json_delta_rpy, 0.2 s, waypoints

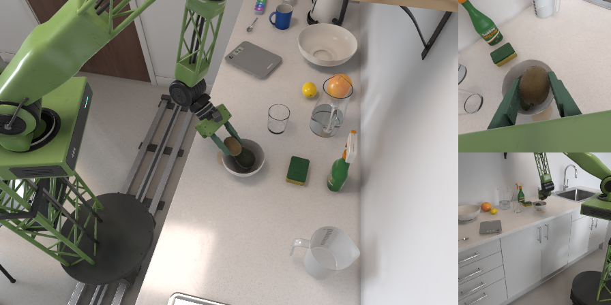R 673 -33 125, 56 -52 -64, -68 -74 0, 49. Base. Camera 628 -647 1001, 2 56 -83, 100 -6 -1

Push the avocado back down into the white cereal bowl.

{"arm": {"position": {"x": 0.1, "y": 2.0, "z": 0.0}, "rotation": {"roll": 0.1, "pitch": 0.0, "yaw": 0.0}, "grip": 0.45}}
